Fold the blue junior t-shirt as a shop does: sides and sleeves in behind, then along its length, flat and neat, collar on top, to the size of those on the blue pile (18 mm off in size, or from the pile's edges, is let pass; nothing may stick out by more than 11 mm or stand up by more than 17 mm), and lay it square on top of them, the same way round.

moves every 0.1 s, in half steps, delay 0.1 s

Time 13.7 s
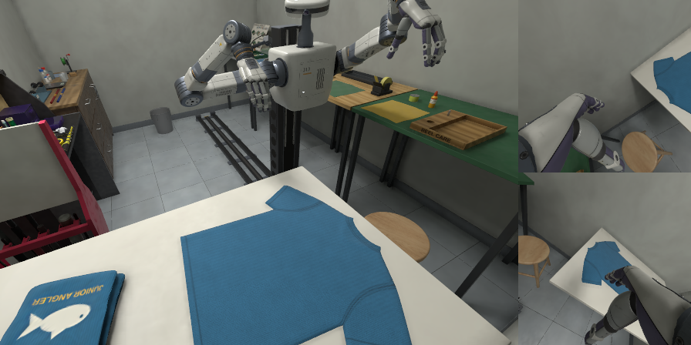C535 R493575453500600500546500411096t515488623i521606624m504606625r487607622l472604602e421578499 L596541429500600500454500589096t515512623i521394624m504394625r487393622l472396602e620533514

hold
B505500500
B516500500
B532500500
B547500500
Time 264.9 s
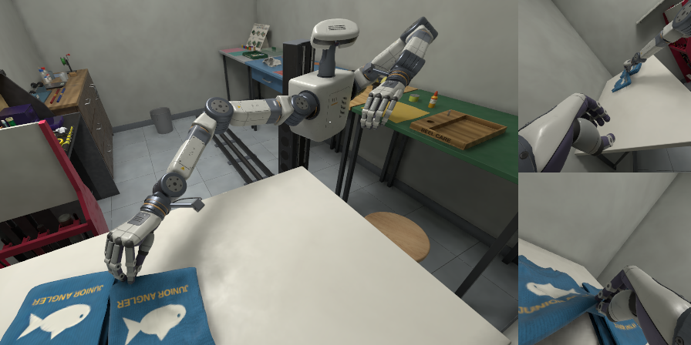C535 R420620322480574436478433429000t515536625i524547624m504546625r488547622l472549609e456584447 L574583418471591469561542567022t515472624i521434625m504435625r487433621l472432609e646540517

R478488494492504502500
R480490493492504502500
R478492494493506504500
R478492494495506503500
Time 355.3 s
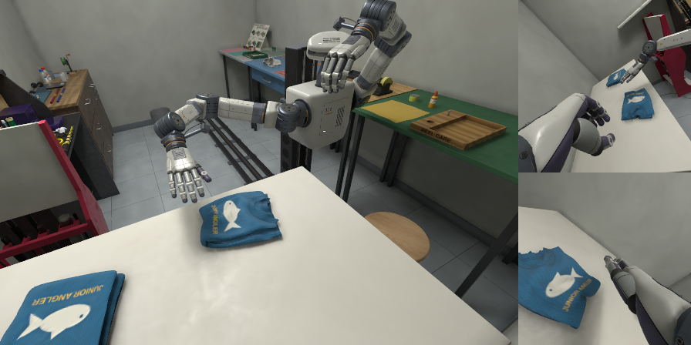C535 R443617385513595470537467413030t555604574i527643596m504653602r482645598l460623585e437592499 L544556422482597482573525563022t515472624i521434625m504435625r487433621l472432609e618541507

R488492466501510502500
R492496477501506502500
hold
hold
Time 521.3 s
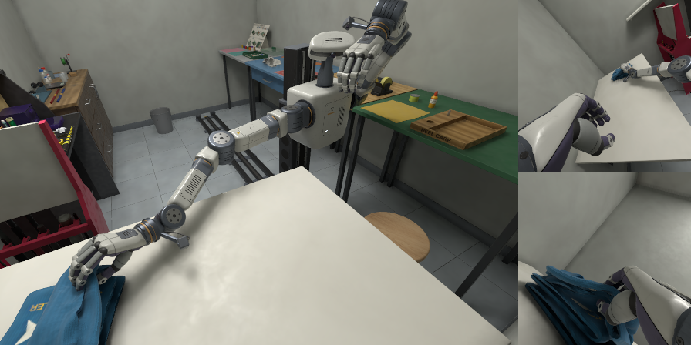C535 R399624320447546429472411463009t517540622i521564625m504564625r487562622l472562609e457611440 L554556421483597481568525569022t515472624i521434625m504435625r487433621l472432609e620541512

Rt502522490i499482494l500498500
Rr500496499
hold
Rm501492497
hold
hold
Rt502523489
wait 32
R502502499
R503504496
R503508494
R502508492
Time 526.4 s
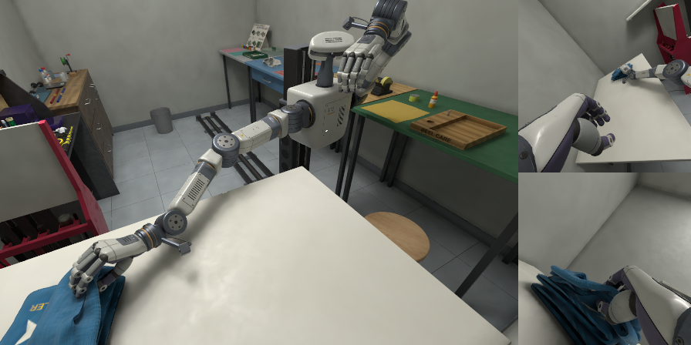C535 R400625316447546429472411463009t517540622i520564626m504564625r487560622l472560609e461611435 L554556421483597481568525569022t515472624i521434625m504435625r487433621l472432609e620541512

R504500486
R503502489
R505502488
R505500488
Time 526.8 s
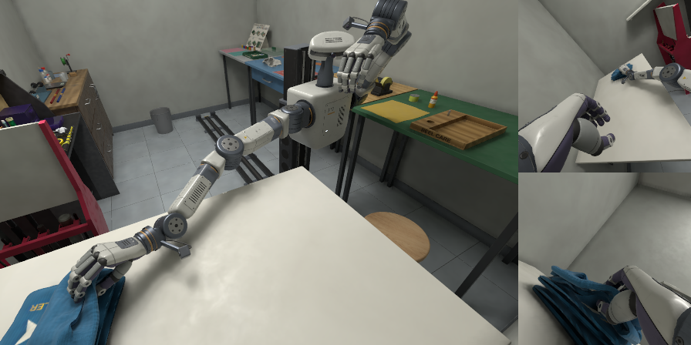C535 R401625314447546429472411463009t517540622i520564626m504564625r487560622l472560609e465612432 L554556421483597481568525569022t515472624i521434625m504435625r487433621l472432609e620541512

R504500486
R503500489
R503502489
R502502492
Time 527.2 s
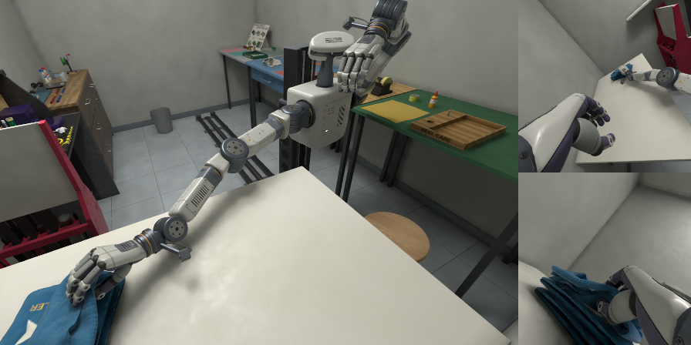C535 R401625312447546429472411463009t517540622i520564626m504564625r487560622l472560609e469613428 L554556421483597481568525569022t515472624i521434625m504435625r487433621l472432609e620541512

hold
hold
hold
hold
hold
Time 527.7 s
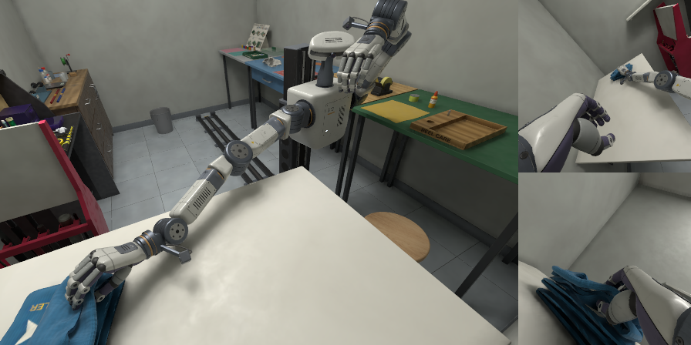C535 R402625311447546429472411463009t517540622i520564626m504564625r487560622l472560609e471614426 L554556421483597481568525569022t515472624i521434625m504435625r487433621l472432609e620541512

hold
R499502498
hold
hold
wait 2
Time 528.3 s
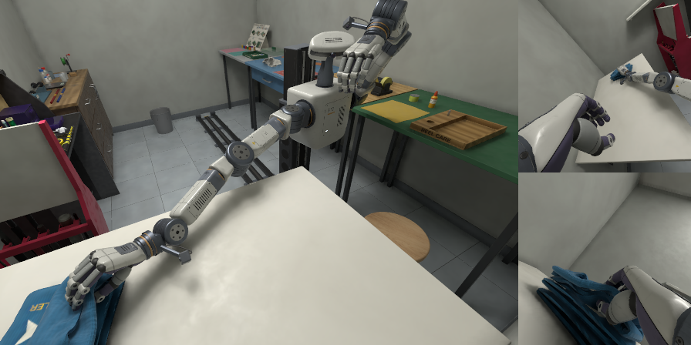C535 R402625311447546429472411463009t517540622i520564626m504564625r487560622l472560609e472615426 L554556421483597481568525569022t515472624i521434625m504435625r487433621l472432609e620541512

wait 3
R500500500
R502496499
hold
R502494499t502522490
R502496499t501516494i500485496m500494498r501499499l500501500
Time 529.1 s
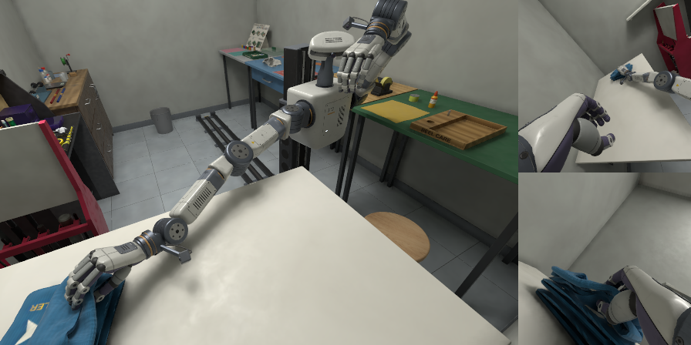C535 R402625311447546429472411463009t517540622i520564626m504564625r487560622l472560609e472614426 L554556421483597481568525569022t515472624i521434625m504435625r487433621l472432609e620541512

R502494499t499501499i500494498m500498499r501503500l500505500
R502494499t498490502i501500499m500501500r501505500l500507500
R502494499t498486502i500503499m500504500r500507500l500508500
R503494501t498487502i500504500
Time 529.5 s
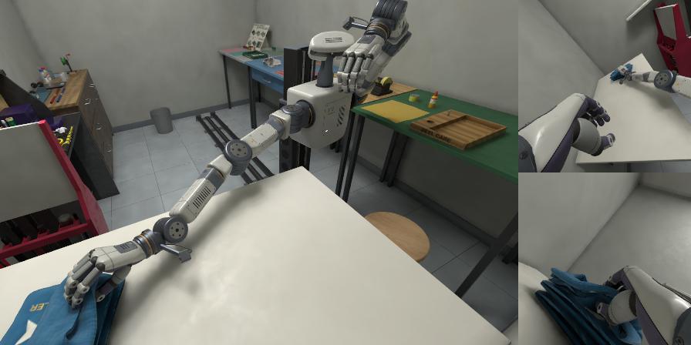C535 R402624311447546429472411463013t516536623i521564625m504564625r488563622l473564610e471614426 L554556421483597481568525569022t515472624i521434625m504435625r487433621l472432609e620541512

R501494502t499488500i500506500m500506500r500506500l500506500
R501494502t500495500m500503500
R500494500t500497499i500505500m500505500r500505500l500505500
R502496499
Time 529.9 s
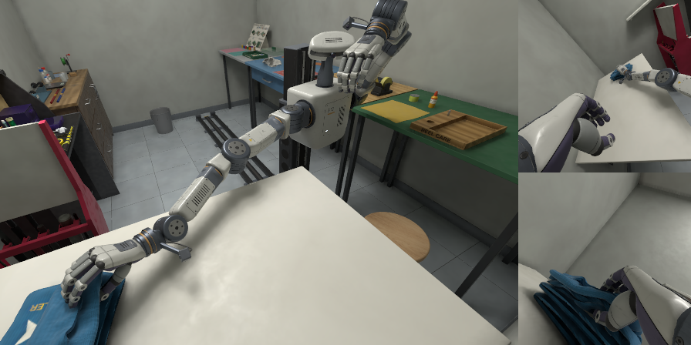C535 R402623311447546429472411463034t515521624i521570625m504570625r488570622l473572610e470613427 L554556421483597481568525569022t515472624i521434625m504435625r487433621l472432609e620541512

R502496499t500497500i500504500m500505500r500505500l500505500
R503496501
R503494501
R506496503
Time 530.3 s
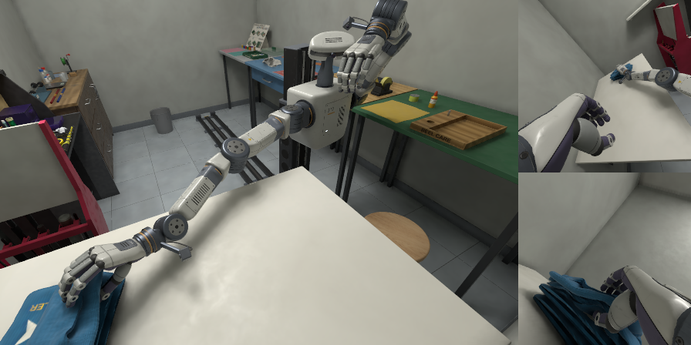C535 R403622311447546429472411463040t514519624i521574625m504575625r488575622l473577610e469612428 L554556421483597481568525569022t515472624i521434625m504435625r487433621l472432609e620541512

R512498505i500501500
R514498508
R517498509
R519500510
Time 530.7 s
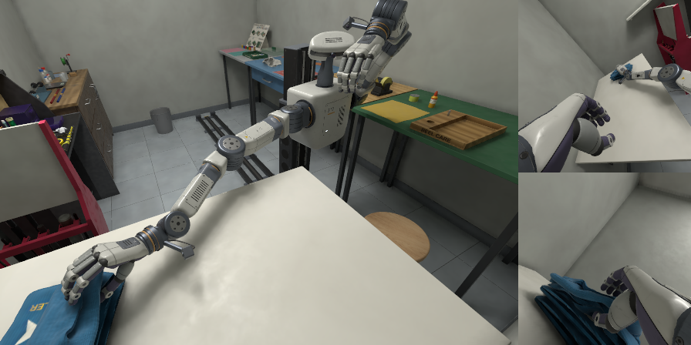C535 R405621311447546429472411463042t514518624i521575625m504575625r488576622l473578610e465611431 L554556421483597481568525569022t515472624i521434625m504435625r487433621l472432609e620541512

R522500511m500501500l500501500
R523500512
R524498514t500499500i500501500r500501500
R524498514
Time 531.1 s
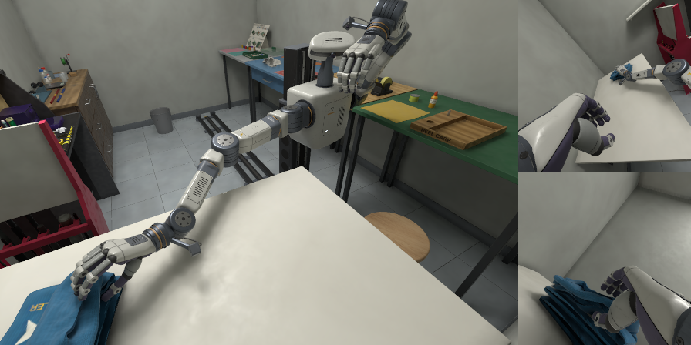C535 R408621313447546429472411463043t515518624i521575625m504576625r488576622l473578610e460611436 L554556421483597481568525569022t515472624i521434625m504435625r487433621l472432609e620541512

R524498514
R524498514
R522498515l500501500
R524498514
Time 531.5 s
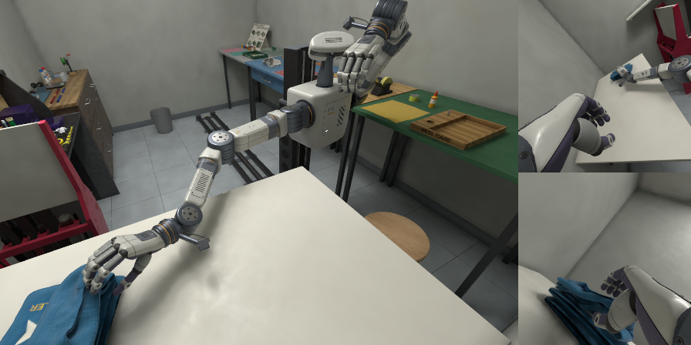C535 R413621316447546429472411463044t514517624i521576625m504576625r488577622l473579610e456611441 L554556421483597481568525569022t515472624i521434625m504435625r487433621l472432609e620541512

R522498515t501499500i500501500m500501500r500501500
R522496515498498501500
R520496516
R520496516498498501500
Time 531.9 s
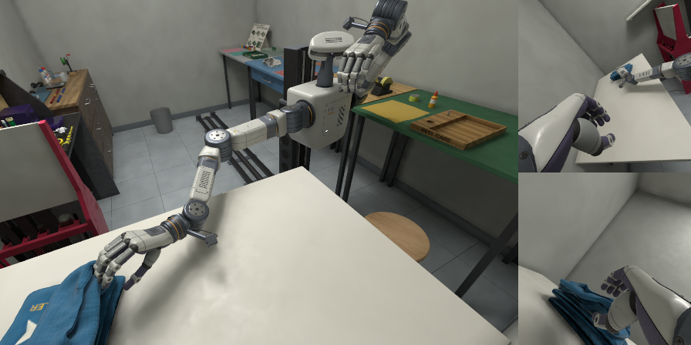C535 R417620319447546429472411463045t515517624i521577625m504577625r488577622l473579610e454611445 L554556421483597481568525569022t515472624i521434625m504435625r487433621l472432609e620541512

R519498514498498501500
R518498515498496501500
R517496514498496501500t500499500l500501500
R512496514
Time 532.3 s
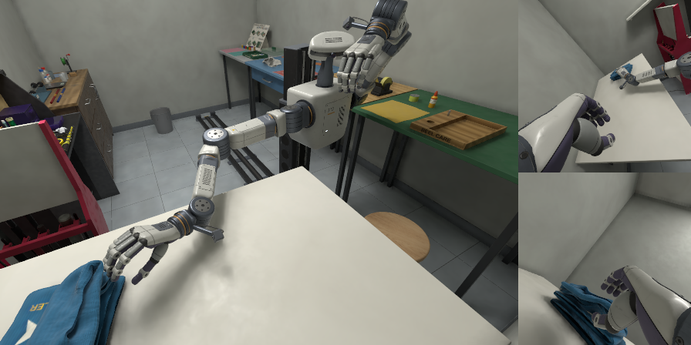C535 R421620322448545427474411464046t515517624i521577625m504577625r488578622l473579610e451612448 L554556421483597481568525569022t515472624i521434625m504435625r487433621l472432609e620541512

R512496509498498501500
R508498507
hold
hold
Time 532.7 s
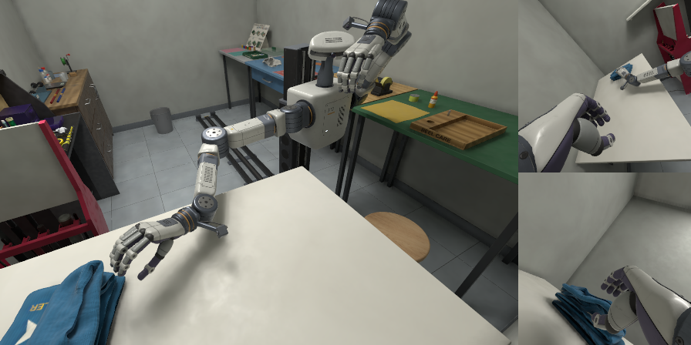C535 R423619324449544426475410464046t515516624i521577625m504577625r488578622l473580610e450612451 L554556421483597481568525569022t515472624i521434625m504435625r487433621l472432609e620541512

hold
Rt504502501i500505500m500501500
Rt529517498i501519499m500513503r500505500l500501499
Rt549539486i503541491m500539500r498524500l497509498
Rt549559468i505554479m500560488r497543493l493522493
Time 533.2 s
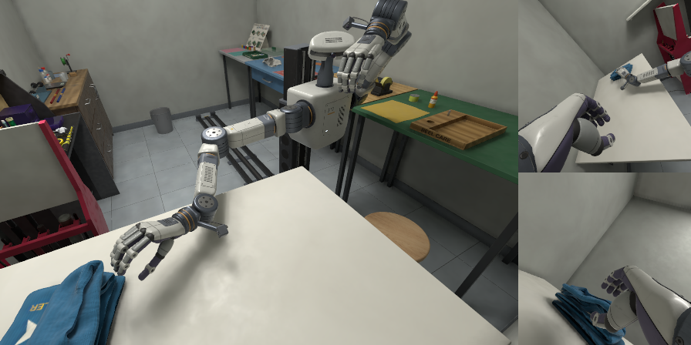C535 R423619324449544426475410464048t523519625i521583625m504580626r488578622l473580609e450612451 L554556421483597481568525569022t515472624i521434625m504435625r487433621l472432609e620541512

Rt521567456i505546474m501559476r495557478l489534483
Rt492555461m501538477r497540480l491529482
Rt485532477l494521483
Rt492511490i500504496m500506494r499509492
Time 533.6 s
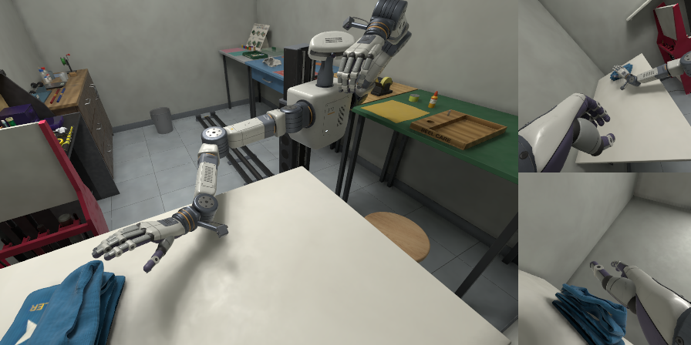C535 R423619324449544426475410464038t569591583i527640601m504647608r483636606l463612595e450612451 L554556421483597481568525569022t515472624i521434625m504435625r487433621l472432609e620541512

Rt495504498r500505494l499505495
hold
R503498498498498501500r500502497
R511494496497492502500r500502497
